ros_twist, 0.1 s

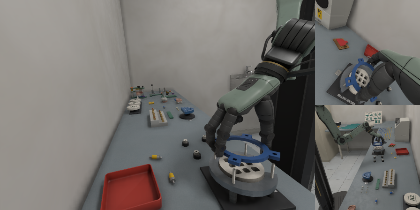R 612 164 120, 0 0 -100, 92 -40 0, 103, tips 20 -4 149, 31 118 150, 8 118 150, -13 52 67. Camera 929 355 317, -44 -86 -25, -88 48 -8

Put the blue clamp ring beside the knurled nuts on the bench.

twist: {linear: {x: -0.036, y: -0.130, z: 0.020}, angular: {x: 0.00, y: 0.00, z: 0.09}}
gripper: {position: 0.088}
thumb: {thumb_x: 0.000, thumb_y: 0.000, thumb_z: 0.000}
index: {index_x: 0.000, index_y: 0.000, index_z: 0.000}
middle: {middle_x: 0.000, middle_y: 0.000, middle_z: 0.000}
ring: {ring_x: 0.000, ring_y: 0.000, ring_z: 0.000}
